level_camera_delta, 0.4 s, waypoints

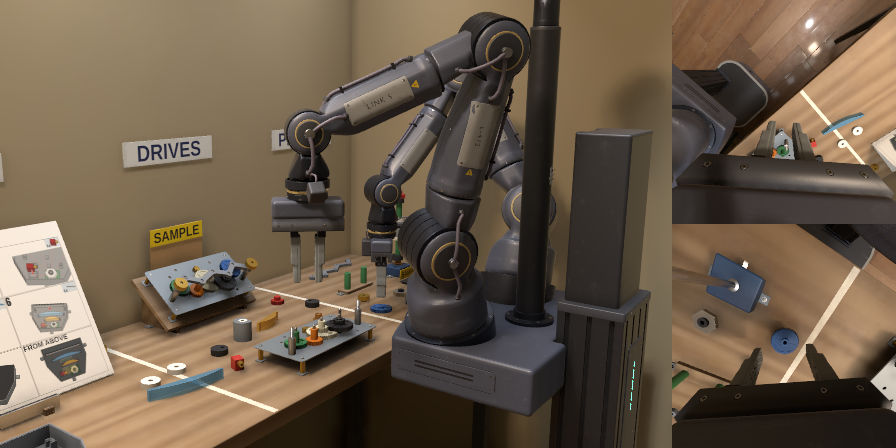R 105 469 1591, 0 100 0, -8 0 -100, 62. L -44 303 1101, 0 100 1, -100 0 -10, 23. Camera 524, 0 20 98, 100 0 0

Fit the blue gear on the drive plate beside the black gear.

R500541498 L499500500
